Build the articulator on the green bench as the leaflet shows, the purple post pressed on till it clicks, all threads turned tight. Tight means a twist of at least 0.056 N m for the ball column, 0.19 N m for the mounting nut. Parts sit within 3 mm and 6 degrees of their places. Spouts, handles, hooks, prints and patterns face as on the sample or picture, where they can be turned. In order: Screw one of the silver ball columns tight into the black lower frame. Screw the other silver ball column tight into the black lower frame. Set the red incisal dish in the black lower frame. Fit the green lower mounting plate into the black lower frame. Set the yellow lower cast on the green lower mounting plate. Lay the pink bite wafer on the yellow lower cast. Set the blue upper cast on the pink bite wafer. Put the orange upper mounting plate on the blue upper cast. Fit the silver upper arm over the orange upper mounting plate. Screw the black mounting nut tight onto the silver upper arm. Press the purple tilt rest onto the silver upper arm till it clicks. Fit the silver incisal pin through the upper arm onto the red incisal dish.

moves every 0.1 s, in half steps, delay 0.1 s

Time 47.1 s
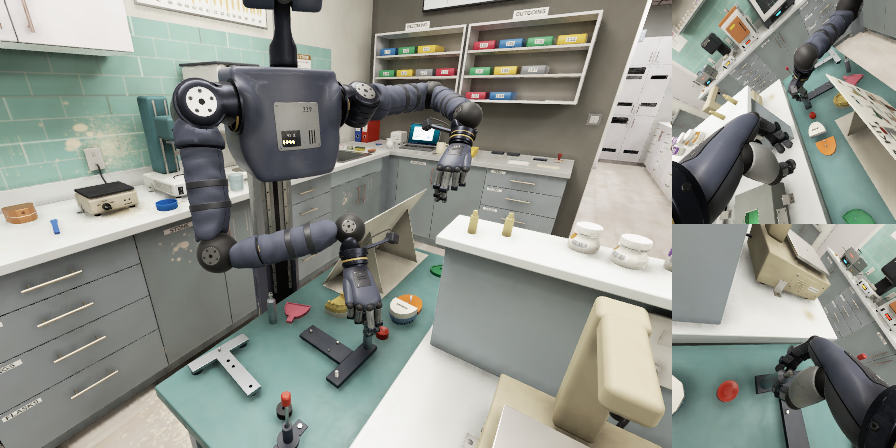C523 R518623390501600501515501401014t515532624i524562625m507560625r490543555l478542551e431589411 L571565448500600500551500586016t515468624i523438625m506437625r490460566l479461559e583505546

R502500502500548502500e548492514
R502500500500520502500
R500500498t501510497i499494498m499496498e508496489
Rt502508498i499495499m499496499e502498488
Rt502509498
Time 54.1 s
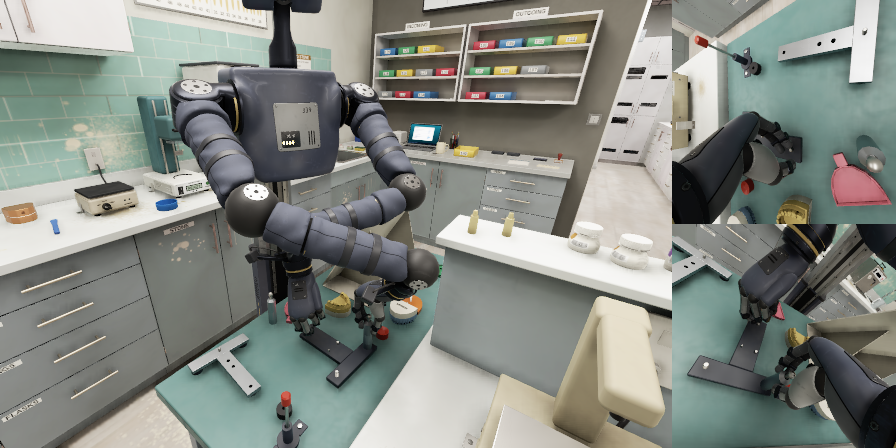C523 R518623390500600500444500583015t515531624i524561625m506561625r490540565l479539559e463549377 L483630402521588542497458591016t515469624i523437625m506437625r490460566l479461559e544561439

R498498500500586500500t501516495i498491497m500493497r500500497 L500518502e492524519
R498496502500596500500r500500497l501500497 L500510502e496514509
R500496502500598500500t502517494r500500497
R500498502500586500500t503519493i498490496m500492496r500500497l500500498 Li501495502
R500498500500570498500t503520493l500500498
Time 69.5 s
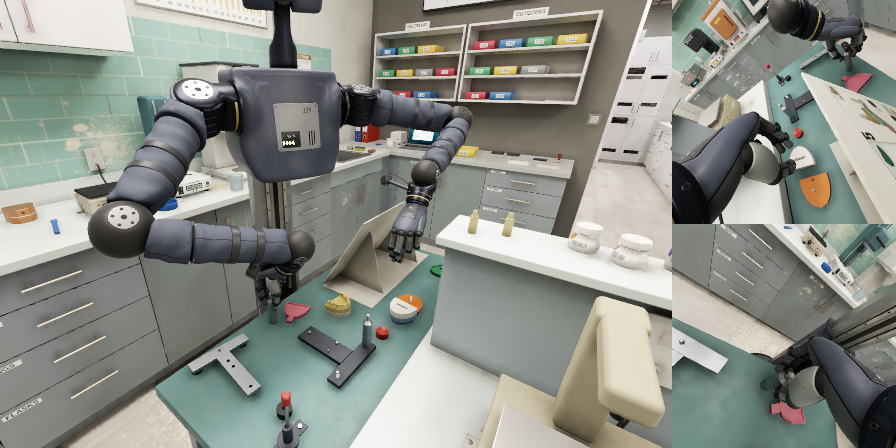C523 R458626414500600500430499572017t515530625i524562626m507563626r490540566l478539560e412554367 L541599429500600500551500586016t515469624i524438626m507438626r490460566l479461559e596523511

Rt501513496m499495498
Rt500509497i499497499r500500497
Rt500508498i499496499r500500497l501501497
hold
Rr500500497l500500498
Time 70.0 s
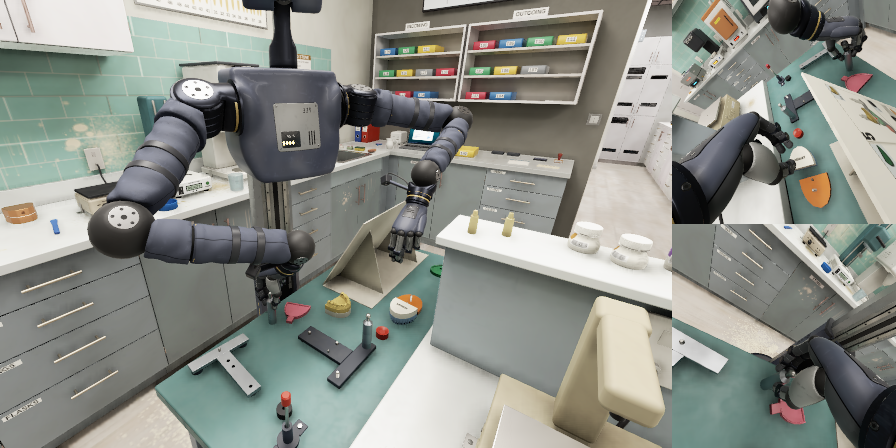C523 R458626414500600500430499572015t515533624i524562625m506563625r490540561l479540555e412554367 L541599429500600500551500586016t515469624i524438626m507438626r490460566l479461559e596523511

Rr500501497l500500498
R500498500
R500486500r500501498l500501498
R503470496500498500500e504482489
R518464481500494500500
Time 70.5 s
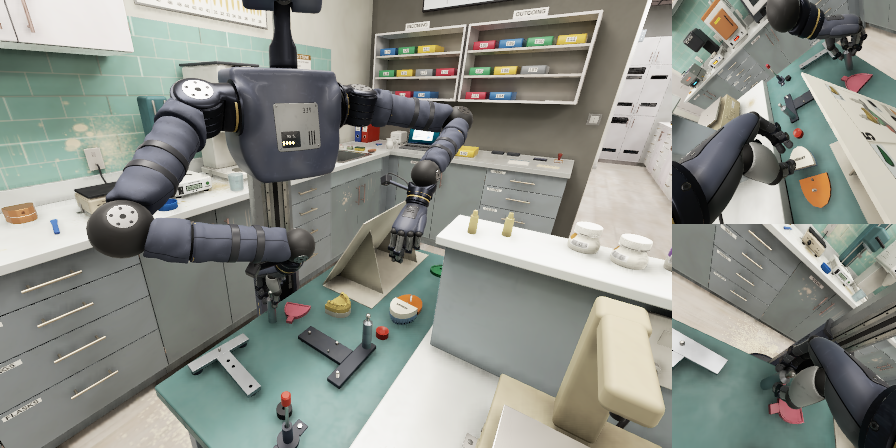C523 R458624414500600500430499572015t515533624i524562625m506562625r490541558l478540552e412554367 L541599429500600500551500586016t515469624i524438626m507438626r490460566l479461559e596523511

R534466464500492500500t500509497r500501499l500501499
R552468447500490500500t500510497i499495499m500494498
R562470437500490500500t500512496m500494497r500501499
R567472432500490500500t500512496i499494498m500493497r499501499
R568476430500488500500t500513496
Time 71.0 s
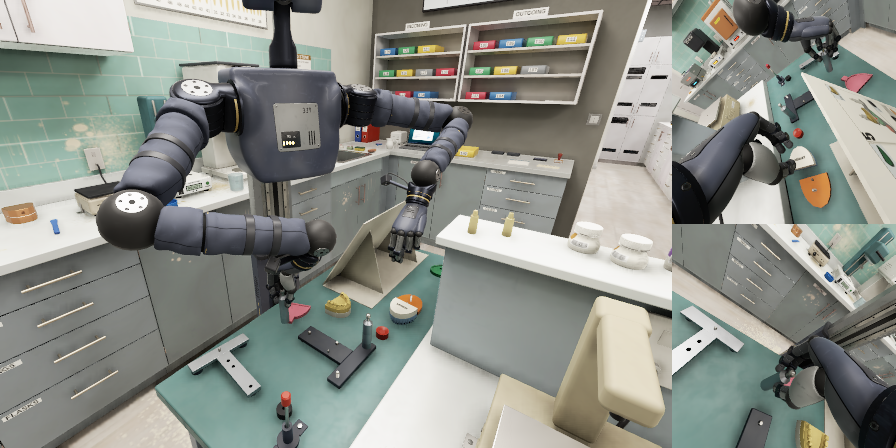C523 R470616402500600501425499566014t515533624i523562625m506562625r490542557l478542551e420548363 L541599429500600500551500586016t515469624i524438626m507438626r490460566l479461559e596523511

R568480428500488500500i499494498
R568484428498488500500
R568490428498490500500e563478501
R568496428498490500500
R561504433498490500500
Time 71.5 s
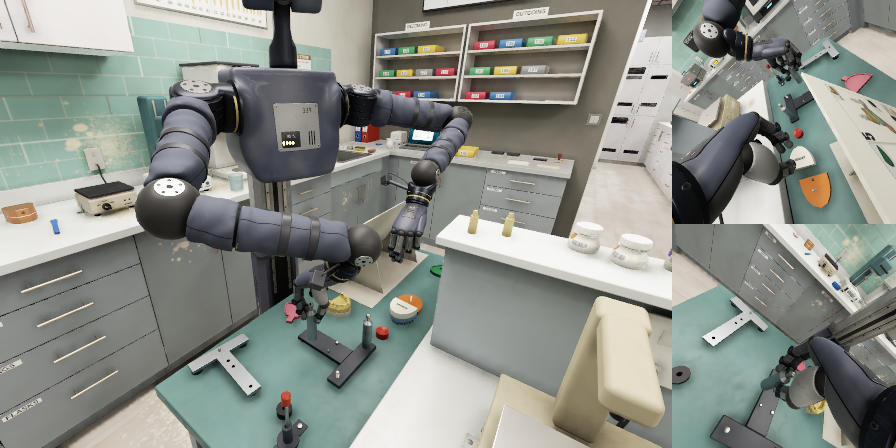C523 R489611382499600501418499558014t514533624i523562625m506562625r489543556l478542551e436543362 L541599429500600500551500586016t515469624i524438626m507438626r490460566l479461559e596523511

R553510443498492498500
R540514455498492498500
R529518469498492500500
R513522484
R503524495
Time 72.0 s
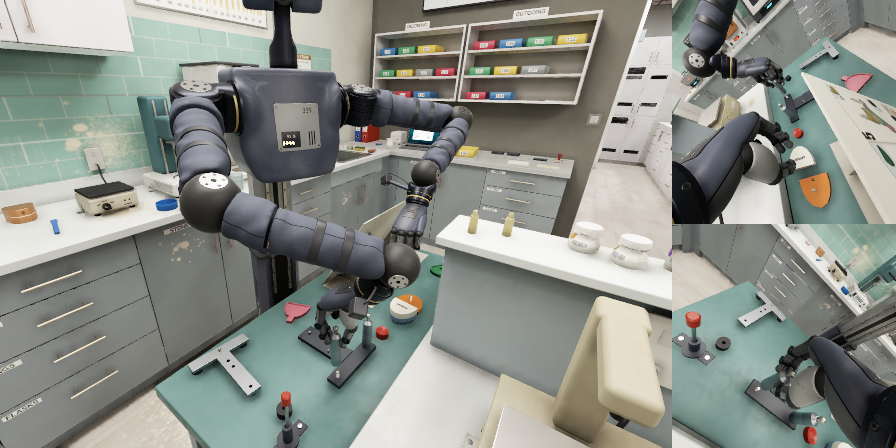C523 R500615369500600500414499551014t514533624i523562625m506562625r489543556l478542551e451542366 L541599429500600500551500586016t515469624i524438626m507438626r490460566l479461559e596523511

R500516500
hold
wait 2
R500500500
hold
hold
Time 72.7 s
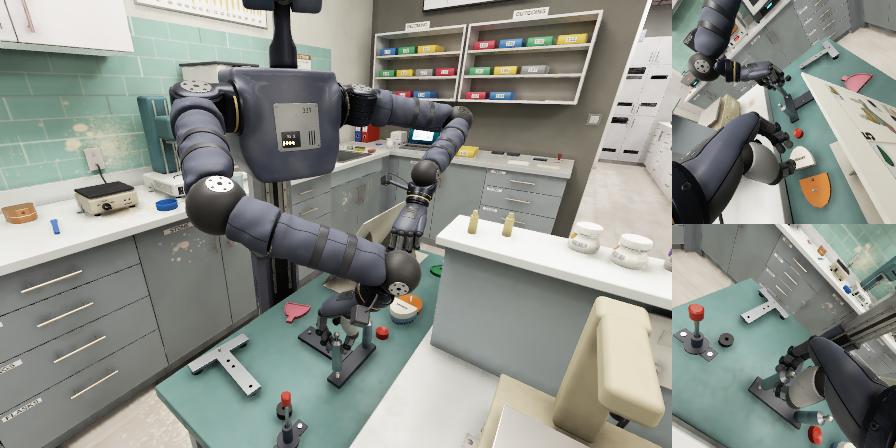C523 R500618369500600500414500551014t514533624i523562625m506562625r489543556l478542551e452543367 L541599429500600500551500586016t515469624i524438626m507438626r490460566l479461559e596523511

hold
R500502498502500500500
R503504496504500503500
R503506496
R503506496502500502500
R500508498
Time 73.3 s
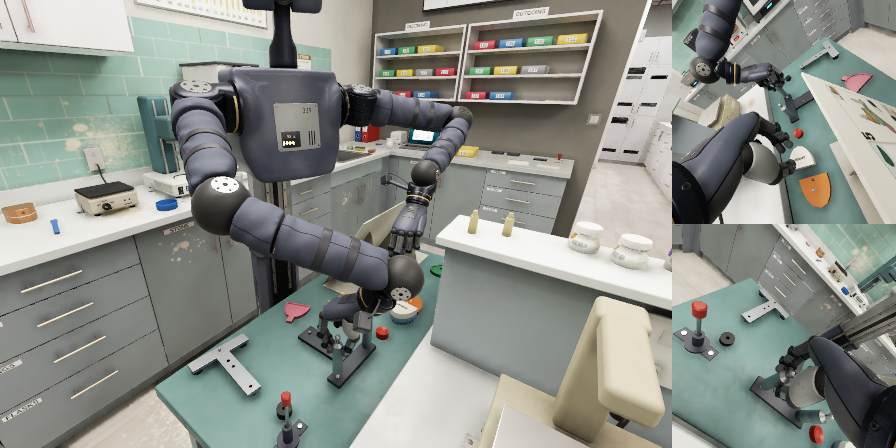C523 R501619368498600502414498551014t514533624i523562625m506562625r489543556l478542551e454544368 L542599429500600500551500586016t515469624i524438626m507438626r490460566l479461559e596523511

R500512500
R498512500
R500510500
R500506500
hold
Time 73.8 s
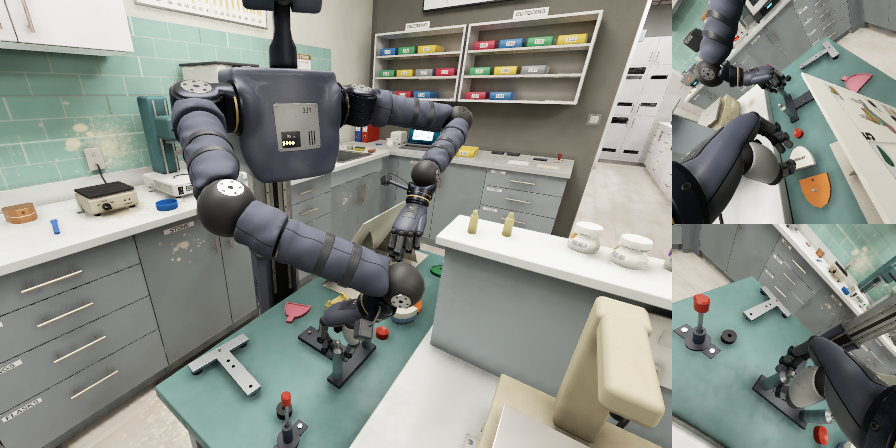C523 R501622368498600502414497551014t514533624i523562625m506562625r489543556l478542551e455545370 L541599429500600500551500586016t515469624i524438626m507438626r490460566l479461559e596523511

hold
R498500500500526500500
R498500498500556500500e479504492
R498500498500580500500
R496500497500596500500
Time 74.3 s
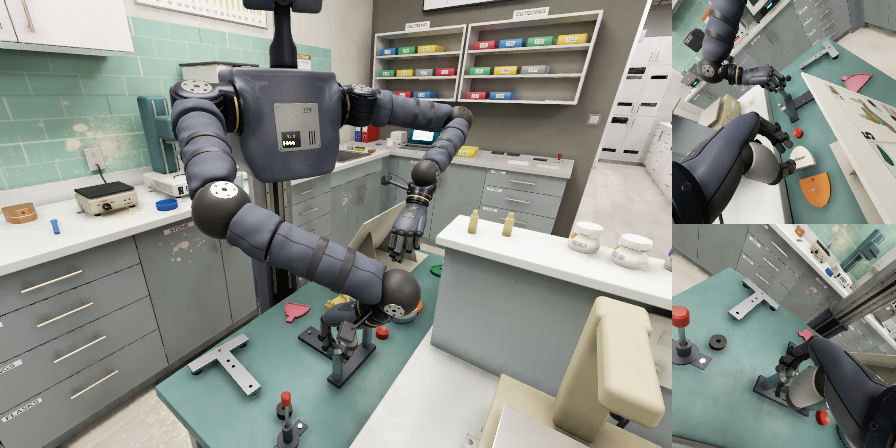C523 R501622368498600502431497572014t514533624i523562625m506563625r489543556l478542551e453546369 L542600430500600500551500586016t515469624i524438626m507438626r490460566l479461559e596523511

R496498499500606498500
R496498499500606498500e402514480
R496498499500606498500
R496498501500606500500
R498496502500606500500e388506499
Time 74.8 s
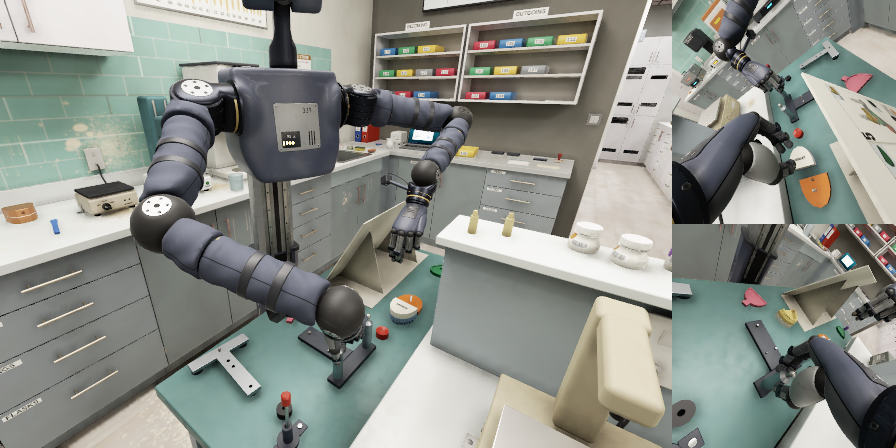C523 R500622368501600502521498598014t514534624i523562625m506563625r489543556l478542551e431550365 L541599429500600500551500586016t515469624i524438626m507438626r490460566l479461559e596523512

R497496504500606498500
R499496506500596498500
R501496506498586498500
R505496507498580498500
R505494505500576498500e454518523
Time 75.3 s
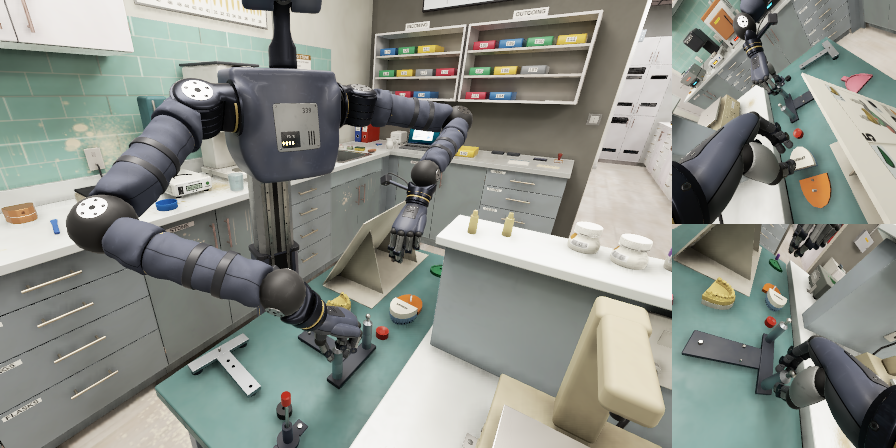C523 R500622369502600500590498544014t514533624i523562625m506563625r489543556l478542551e406551366 L541599429500600500551500586016t515469624i524438626m507438626r490460566l479461559e596523511

R505494503500574498500
R502496498500576500500
R501496494500580500500t503513496m500492496e482554545
R497498493498586500500
R496500497498596500500
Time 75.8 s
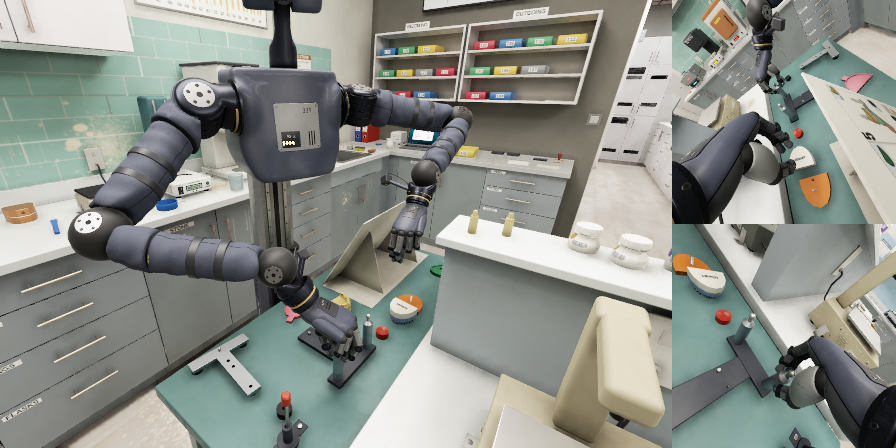C523 R500622369502600499597498474014t515533624i523562625m506562625r489543556l478542551e397560375 L541600429500600500551500586016t515469624i524438626m507438626r490460566l479461559e596523511

R497500504498604500500e533578568
R501500506498608500500
R502500509498608500500
R504502509500606502500e596560567
R504502509502604502500t501512496i499493498m500492497e606544559
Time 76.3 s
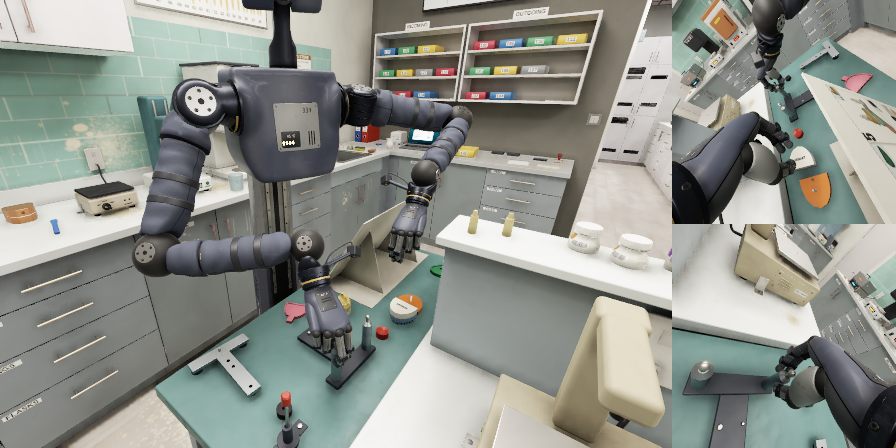C523 R500622369501600497533497406014t515533624i523562625m506563625r489543556l478542551e407580394 L541599429500600500551500586016t515469624i524438626m507438626r490460566l479461559e596523511

R507502507500588502500
R505502505500568502500
R504502503502538502500
R504502503502512502500
hold
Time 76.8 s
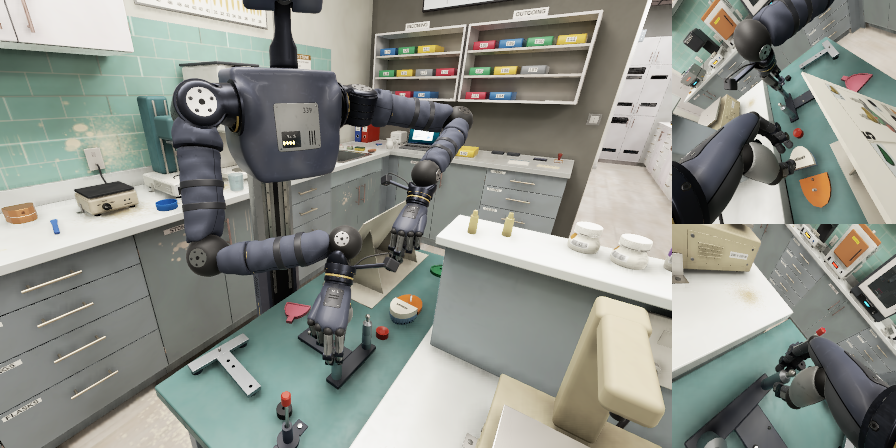C523 R501622369499600497473497404014t515534624i524562625m506563625r489543556l478542551e428587405 L542600429500600500551500586016t515469624i524438626m507438626r490460566l479461559e596523511

hold
hold
hold
Rt500506498i499497499m500496498
R502502500t500499500i500499500m500499500
R502502500500500500500t500498500i500501500m500501500
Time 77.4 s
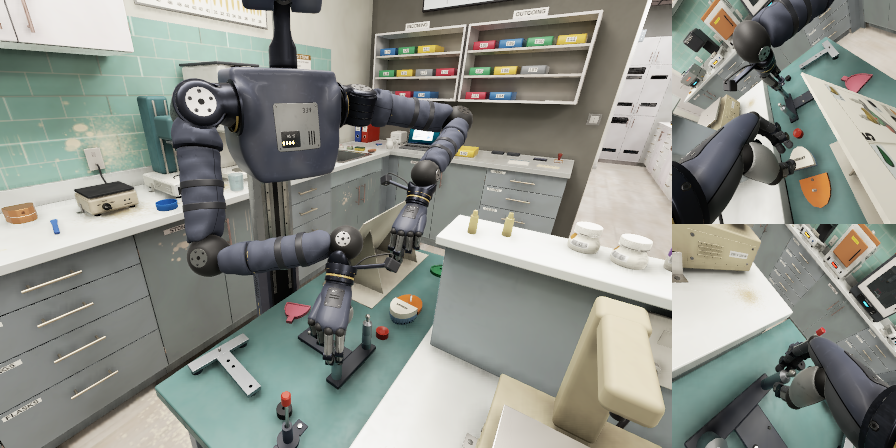C523 R501622369499600497473497404015t514533624i523562625m507563625r489543556l478542551e429587405 L541599429500600500551500586016t515469624i524438626m507438626r490460566l479461559e596523511

Rt500498500i500503500m500503500
Rt500497500i500504500m500504500
hold
hold
Rt501498500r500499502l500499502
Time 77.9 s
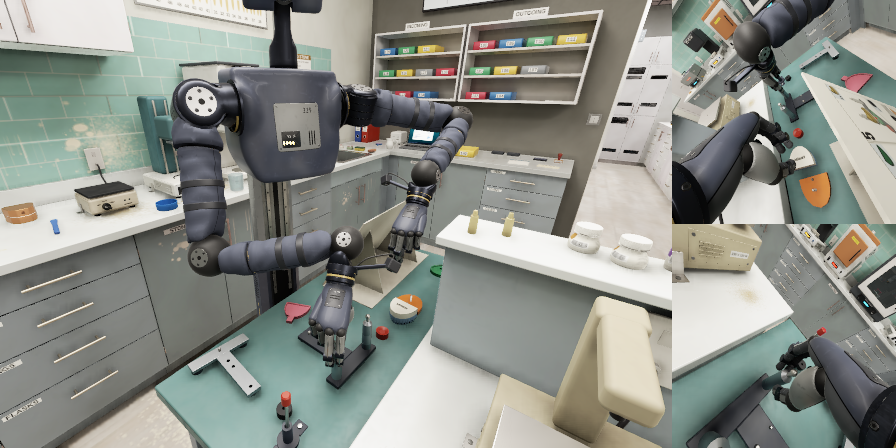C523 R501623369499600497473497404023t514529624i524566625m506568625r489543556l478542551e429587405 L542600429500600500551500586016t515469624i524438626m507438626r490460566l479461559e596523512

Rt501497500i500501500r501497503l501498503
Rr500498506l501498505
R498500500502486500500r500499504l500500504
R495500497504462499500t500499501l500500502
R492500498504436499500r500500502l500500502e427484460
R494500501504414499500r500500502e409470446
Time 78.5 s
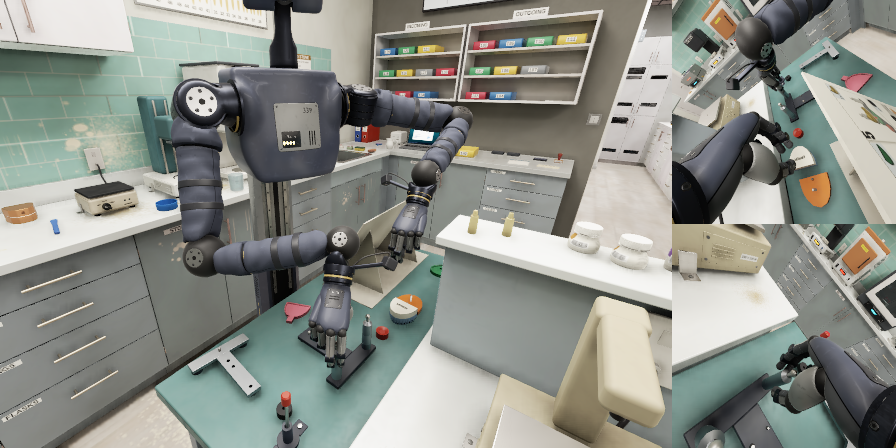C523 R501623369499600499486499401027t515526624i524567625m506568625r490540562l478540556e425587403 L542600430500600500551500586016t515469624i524438626m507438626r490460566l479461559e596523511

R496498499502400498500r500500502
R498498500500396498500r500500502l501500501
R500498498500396500500r500500502l501500501
R501496496500396500500e442424427 L502500500
R501496494502400498500l500500501
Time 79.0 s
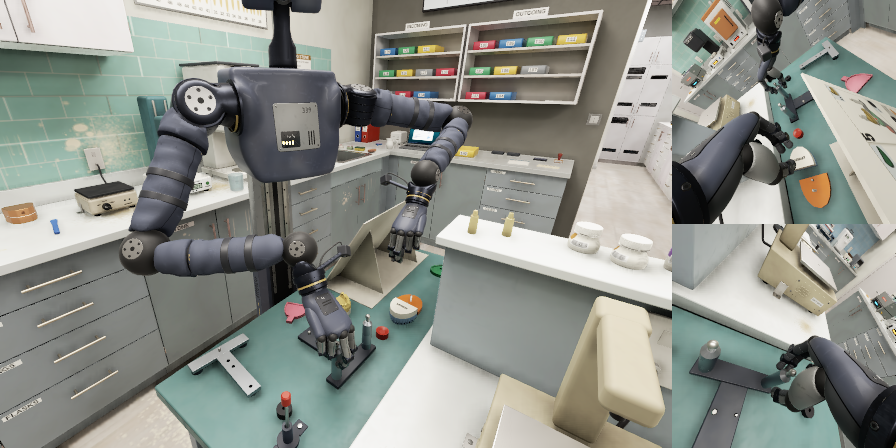C523 R500623369499600500568500427027t515526625i524567625m506568625r490540565l479539559e402575388 L541599429500600500551500586016t515469624i524438626m507438626r490460566l479461559e596523511

R502498492502406498500
R504498493502412498500
R505496497500418498500e519438447
R506496501500420498500
R504498503500420498500
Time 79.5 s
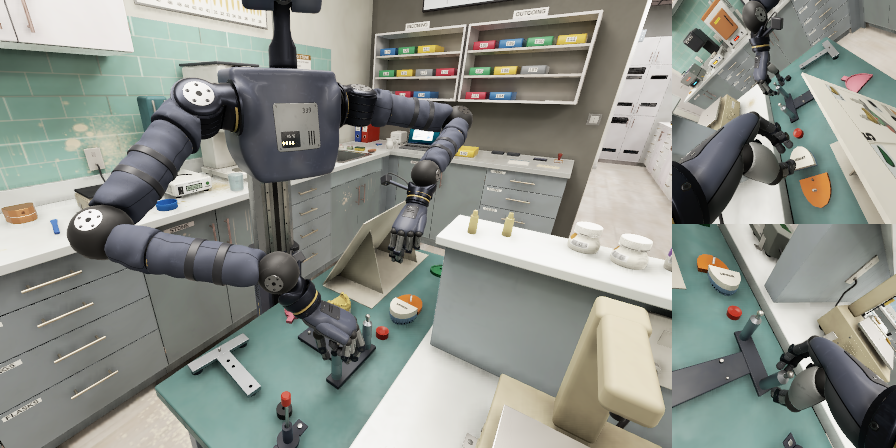C523 R500622368499600499600501504027t515526625i524567625m506568625r490540566l478539559e399556371 L541599429500600500551500586016t515469624i524438626m507438626r490460566l479461559e596523512

R501498504502416500500
R501500506502412500500
R499500504500406500500
R498500500500400500500
R498500498500396500500
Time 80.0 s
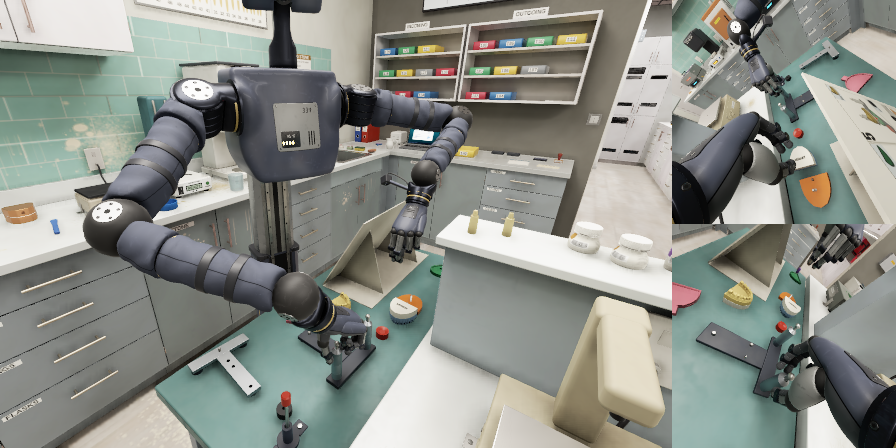C523 R500622369500600500567501574027t515526625i524567625m506568625r490540566l478539559e413553366 L541599429500600500551500586016t515469624i524438626m507438626r490460566l479461559e596523511

R500502498500396500500
R500502498500396500500
R500500500500396502500e599472504
R498500500498396502500
R498500498498396502500
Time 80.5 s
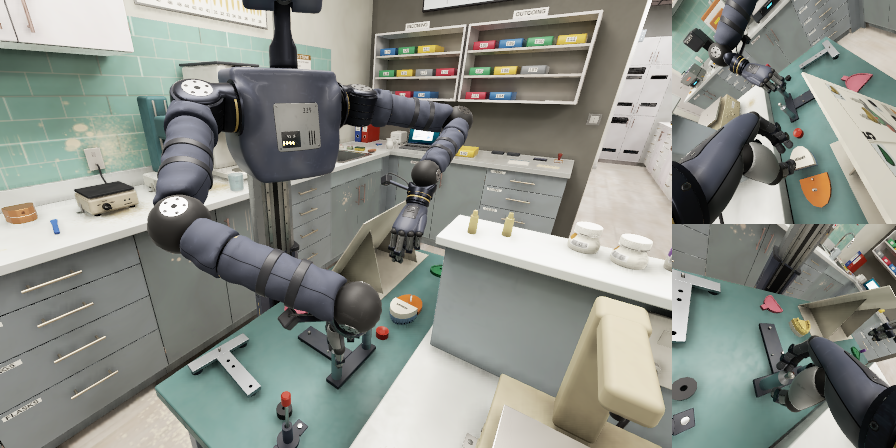C523 R500622369501600501478499597027t515526625i524567625m506568625r490540566l478539559e439550366 L542599429500600500551500586016t515469624i524438626m507438626r490460566l479461559e596523511

R500502500500396502500e564480515
R500502500498400500500t500506500i500496500m500495500
R500502500498414500500
R500502500500436502500t500506500i500496500m500495500
R500500500500466500500t500501500i500496500m500495500
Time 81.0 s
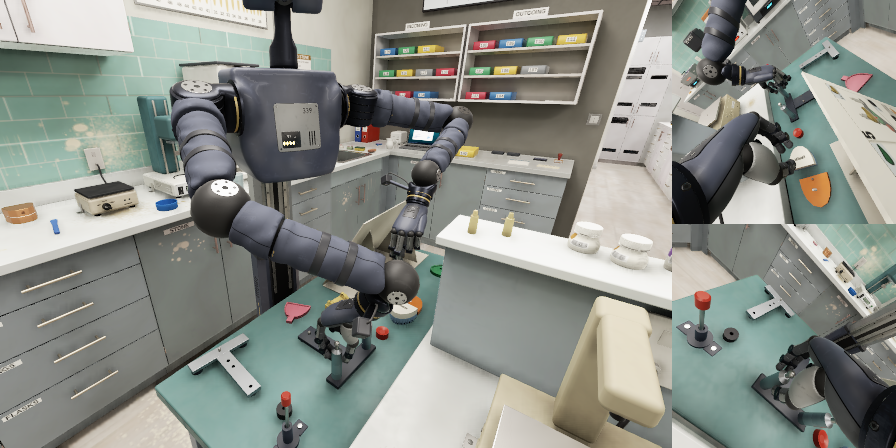C523 R500623369501600500409500542020t515530625i524564625m506564625r490540566l478539559e453545369 L542599430500600500551500586016t515469624i524438626m507438626r490460566l479461559e596523512

R500500500500494500500i500495500
R500502500500528500500t500506498i500499499m500499499
R500502500500556500500t501512497i499498499m500497498r500501498l501500498e490506498
R500500498500580500500t501517495i499495498m499494497r500500497
R500498498500596500500r500500497l501500497
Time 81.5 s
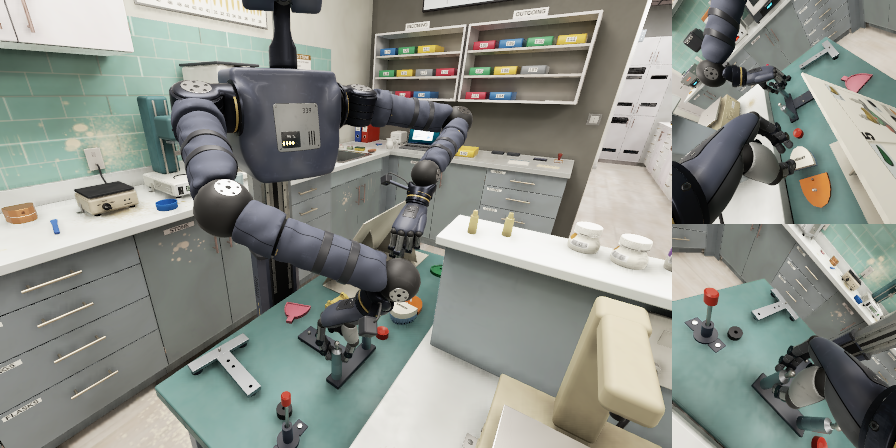C523 R500623369500600500412500547015t515531625i524562625m507561625r490540565l479539559e454545369 L542599429500600500551500586016t515469624i524438626m507438626r490460566l479461559e596523512

R498498500500602500500i499493498m500493497r500500497
R496498499500602500500m500493497r500500497l501500498e428514483
R496498501500602500500r500500497l500500498
R498498502500604500500
R500496502500604498500r500501497l500500498e400512491
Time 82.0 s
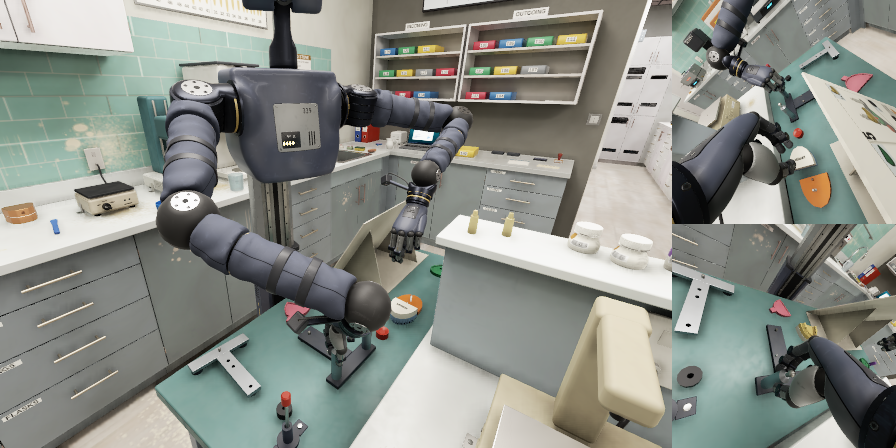C523 R500623368500600500485500599014t515533624i524562625m506561625r490540561l479540555e438550366 L542599429500600500551500586016t515469624i524438626m507438626r490460566l479461559e596523512

R499496504500602498500
R499496504500602498500r500501498l500501498
R501496504500602500500
R503496507500594500500t502514495r500501498l500501498e423492507
R503496507498586498500
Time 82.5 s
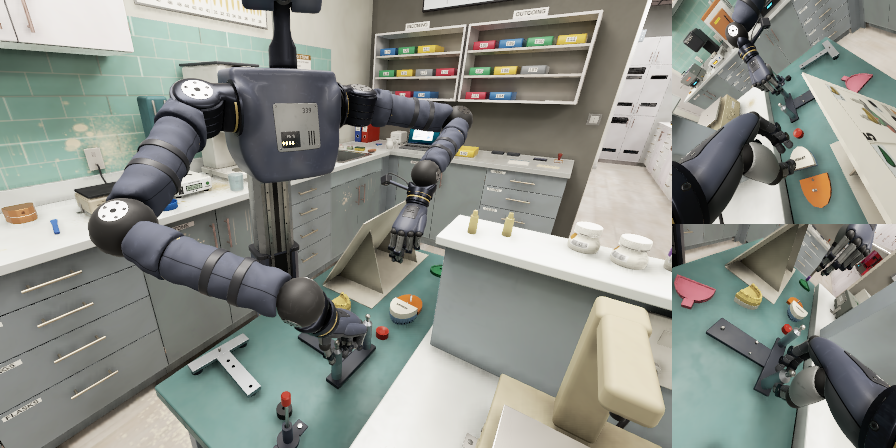C523 R500623368499600500572501569014t515533624i524562625m506561625r490541558l478540552e412552366 L541599429500600500551500586016t515469624i524438626m507438626r490460566l479461559e596523512

R505496507498580498500e447516522
R504496503500580498500r499502499l500501500e457536532
R502498498500580500500
R501498496498582500500
R499496494498588500500
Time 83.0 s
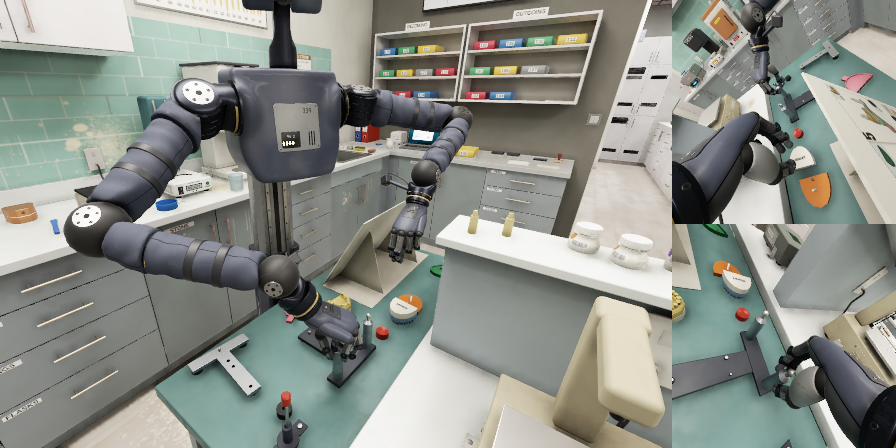C523 R500622369499600501600501499014t515533624i524562625m506561625r490543556l478542551e399557372 L541599429500600500551500586016t515469624i524438626m507438626r490460566l479461559e596523512

R497498495500596500500
R496500499498600500500
R497500504498602500500
R499500506500604502500
R500500508500604502500
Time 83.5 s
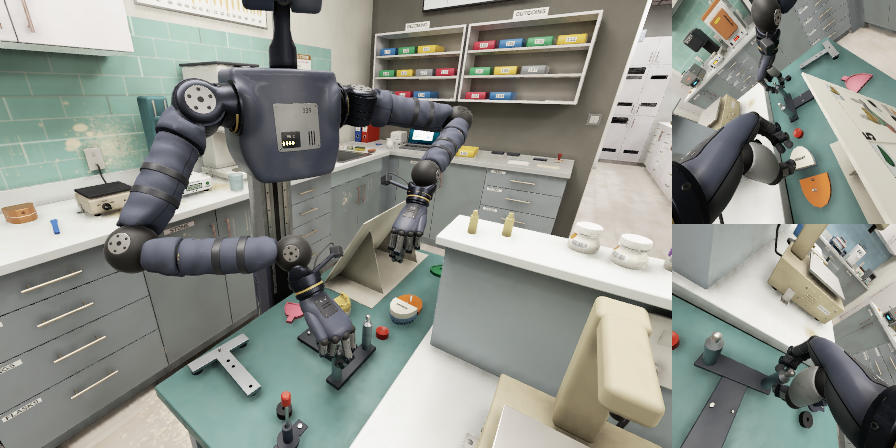C523 R500623368500600500563500422014t515533624i524562625m506561625r490543556l478542551e403574387 L542599429500600500551500586016t515469624i524438626m507438626r490460566l479461559e596523512

R502500509500604502500
R503500507500592502500e592532550
R505500505500574502500
R504502503500544502500
R504500501502518502500
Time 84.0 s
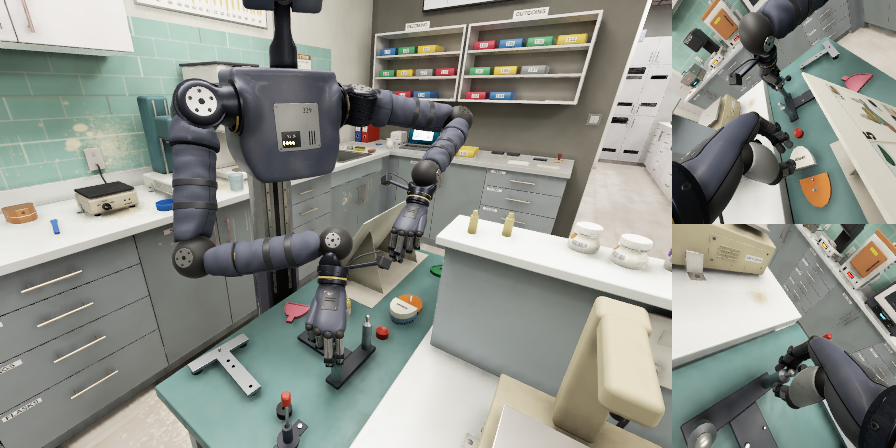C523 R500623369501600500480500402014t515533624i524562625m506561625r490543556l478542551e424586402 L542599429500600500551500586016t515469624i524438626m507438626r490460566l479461559e596523511

R502500500
hold
hold
hold
hold
Rt501512497m500494498
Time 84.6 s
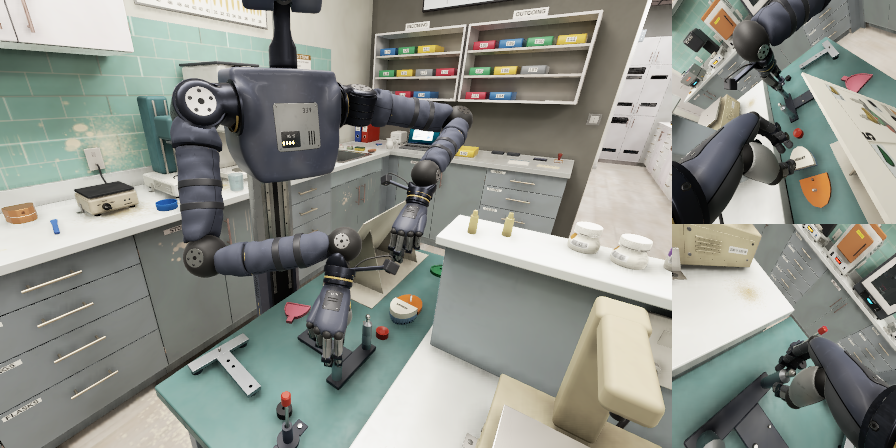C523 R500623369500600500473500404014t515533624i524562625m506561625r490543556l478542551e428586403 L541599429500600500551500586016t515469624i524438626m507438626r490460566l479461559e596523511

Rt500506499i499497499m500497499
Rt500499500i500501500m500501500
Rt500498500i500502500m500502500
Rt500497500i500503500m500503500
Rt500496500i500504500m500504500
hold
Rt500497500i500501500m500502500r500499501l500500501
Rm500501500r500498504l501498503
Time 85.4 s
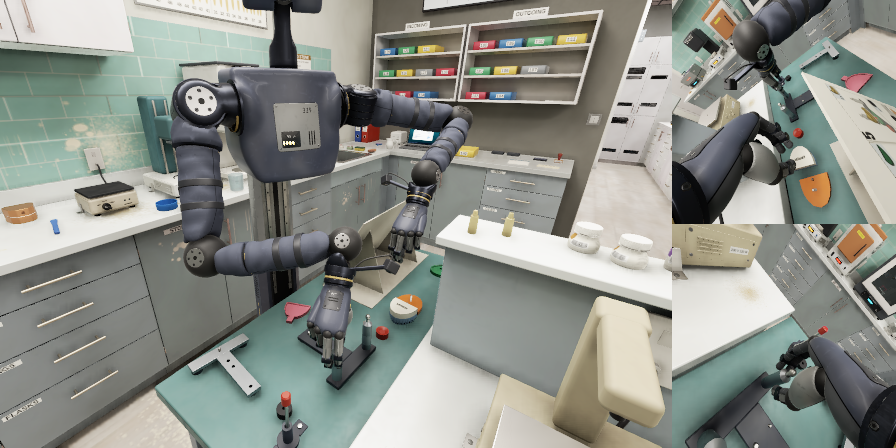C523 R500623369500600500473500404024t515528624i524567625m506566625r490543556l478542551e428586403 L542599429500600500551500586016t515469624i524438626m507438626r490460566l479461559e596523512

Rm500501500r500499503l501497504
Rr500499506l500499504
Rt500499500l500500503
Rl500500503
R498498500500480500500r500500502
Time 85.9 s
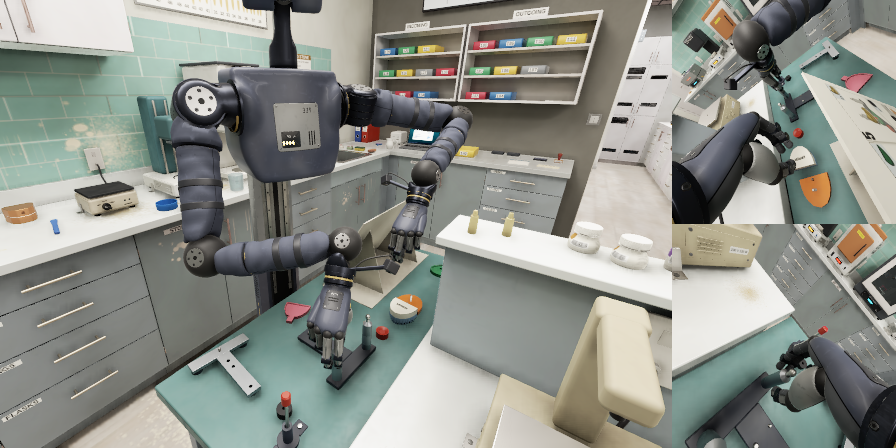C523 R500623369500600500473500404026t515526624i524567625m506568625r490541562l478540556e428586403 L542599429500600500551500586016t515469624i524438626m507438626r490460566l479461559e596523512

R498498500498452500500r500500502l501500502
R498498500500424498500r500500502e425478458
R498498502500404498500l501500501
R496498499500392500500r500499501e403448435
R498498500500388500500
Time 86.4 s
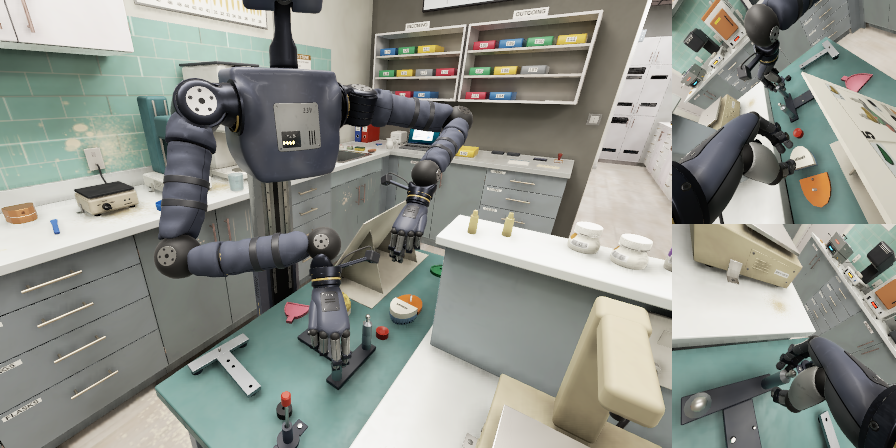C523 R500623369500600500524500403027t515526624i524567625m506568625r490541565l479540559e413582395 L542599429500600500551500586016t515469624i524438626m507438626r490460566l479461559e596523512

R501496496502388498500
R501496494502390498500
R502496492502400498500
R504496493502412498500e499424436
R506496493500418498500e518428441
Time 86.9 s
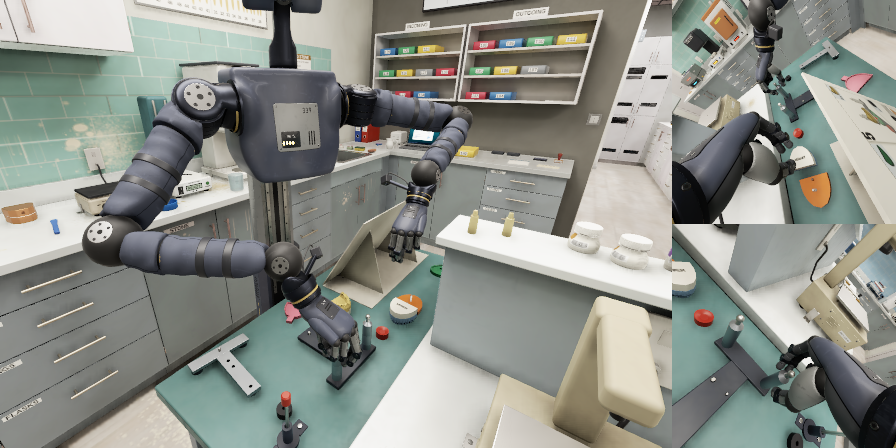C523 R500622368499600500595501468027t515526624i524567625m506568625r490540566l479539559e398563377 L541599429500600500551500586016t515469624i524438626m507438626r490460566l479461559e596523512

R505496497500420498500
R505498503502422500500
R505498507502420500500
R503498507500412498500
R499498506500406498500
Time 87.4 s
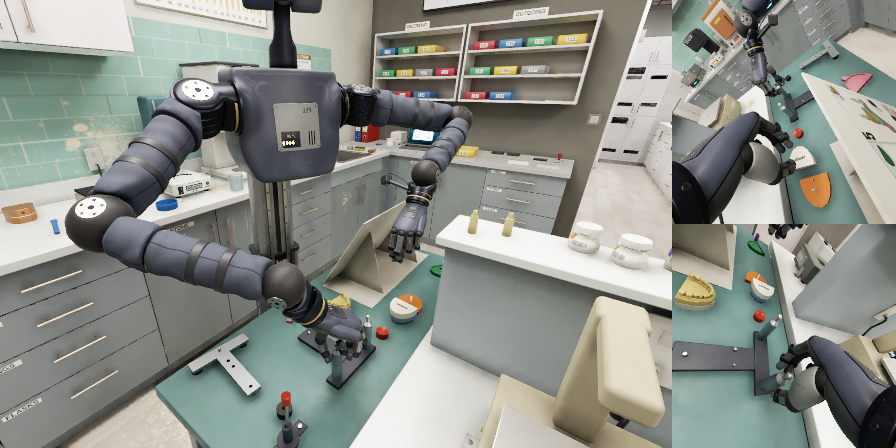C523 R501622368499600500591501541027t515526624i524567625m506568625r490540566l479539559e406551367 L542599429500600500551500586016t515469624i524438626m507438626r490460566l479461559e596523511

R498500502500400500500
R498502500500392500500
R500502498500388500500
R500502498500388502500e609482504
R498500500500390502500e607472504
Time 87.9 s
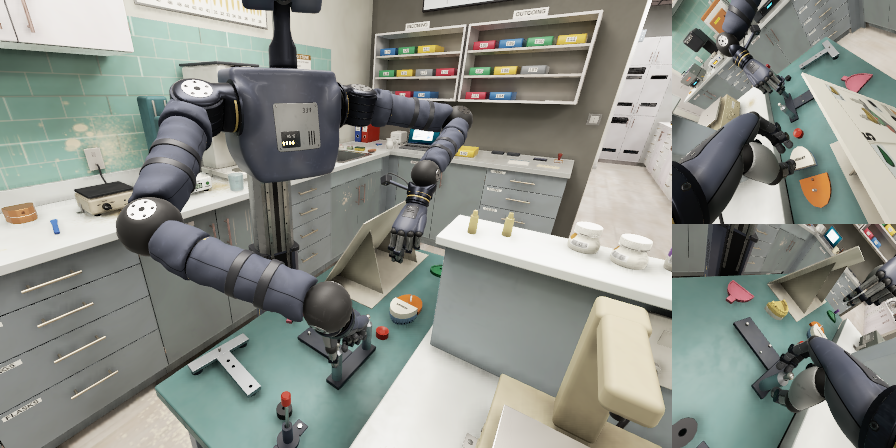C523 R501622368501600500519500598027t515526624i524567625m506568625r490540566l479539559e428552365 L541599429500600500551500586016t515469624i524438626m507438626r490460566l479461559e596523511

R498500498500390502500
R498502498498388502500
R500502500498390500500t500503500i500498500m500497500e566480516
R500502500498404502500t500505500i500495500m500495500
R498502500498422502500t500505500m500495500
